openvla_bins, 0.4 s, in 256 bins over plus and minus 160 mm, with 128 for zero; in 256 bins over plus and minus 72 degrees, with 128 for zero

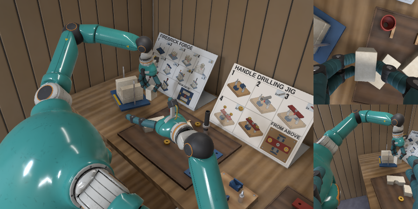R -16 18 911, -51 -37 78, 86 -28 43, 126, tips 0 -75 146, 12 74 147, -12 74 147. L -26 -77 1387, 12 73 68, 81 33 -49, 26, tips 0 21 144, 12 -21 146, -12 -21 146. Base. Camera 895, 0 -82 -57

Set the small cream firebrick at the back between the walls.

128 128 128 128 128 128 255 128 128 128 128 128 128 128 128 128 111 102 155 128 105 112 22 128 128 128 128 128 128 128 128 128 128 128 128
